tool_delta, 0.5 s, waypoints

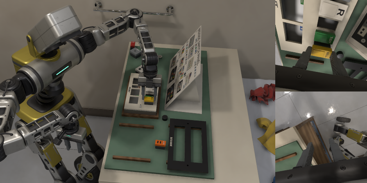R -255 1181 944, 0 100 0, -96 0 27, 40. L 68 1214 1294, -2 97 -24, 99 -1 -11, 47. Base. Camera 1311, 1 67 74, 100 -1 0

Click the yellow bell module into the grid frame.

R500500500 L502500507500500500490
